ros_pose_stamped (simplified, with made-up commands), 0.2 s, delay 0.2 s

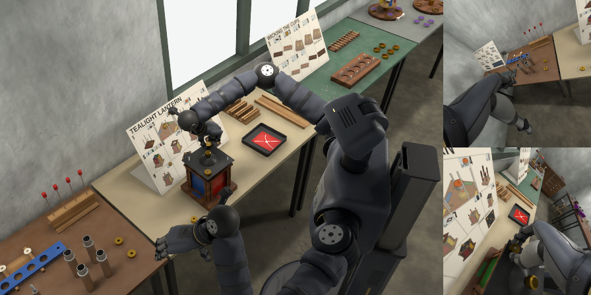R 548 -218 188, 1 -2 -100, -46 -89 1, 18, tips 14 29 124, 23 61 125, 6 62 125, -10 43 56, -22 42 51. L 443 344 348, 0 0 -100, -100 0 0, 96, tips 15 12 123, 21 -106 124, 4 -106 125, -13 -107 122, -28 -104 102. Base. Camera 205 870 1287, 18 -69 -70, -97 -26 0
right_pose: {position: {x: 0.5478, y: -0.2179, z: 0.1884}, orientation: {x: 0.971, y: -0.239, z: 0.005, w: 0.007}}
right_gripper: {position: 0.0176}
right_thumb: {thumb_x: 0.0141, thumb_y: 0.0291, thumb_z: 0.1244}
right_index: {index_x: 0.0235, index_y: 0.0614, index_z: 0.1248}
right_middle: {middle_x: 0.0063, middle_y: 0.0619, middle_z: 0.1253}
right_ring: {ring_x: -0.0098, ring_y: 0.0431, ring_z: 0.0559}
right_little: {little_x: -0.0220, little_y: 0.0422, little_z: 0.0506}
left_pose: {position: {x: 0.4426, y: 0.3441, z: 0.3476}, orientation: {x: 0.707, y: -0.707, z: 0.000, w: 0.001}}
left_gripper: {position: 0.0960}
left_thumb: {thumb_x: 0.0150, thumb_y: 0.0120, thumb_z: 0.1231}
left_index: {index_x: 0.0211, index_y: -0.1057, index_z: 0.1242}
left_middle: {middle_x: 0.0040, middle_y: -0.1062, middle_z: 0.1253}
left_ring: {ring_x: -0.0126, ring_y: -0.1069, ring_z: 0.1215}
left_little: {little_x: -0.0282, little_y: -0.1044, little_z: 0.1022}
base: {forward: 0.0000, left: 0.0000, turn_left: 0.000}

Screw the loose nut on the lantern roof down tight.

right_pose: {position: {x: 0.5477, y: -0.2190, z: 0.1879}, orientation: {x: 1.000, y: -0.019, z: 0.000, w: 0.001}}
right_gripper: {position: 0.0239}
right_thumb: {thumb_x: 0.0142, thumb_y: 0.0254, thumb_z: 0.1240}
right_index: {index_x: 0.0236, index_y: 0.0654, index_z: 0.1248}
right_middle: {middle_x: 0.0063, middle_y: 0.0662, middle_z: 0.1255}
right_ring: {ring_x: -0.0100, ring_y: 0.0429, ring_z: 0.0559}
right_little: {little_x: -0.0214, little_y: 0.0414, little_z: 0.0512}
left_pose: {position: {x: 0.4423, y: 0.3433, z: 0.3479}, orientation: {x: 0.707, y: -0.707, z: 0.000, w: 0.001}}
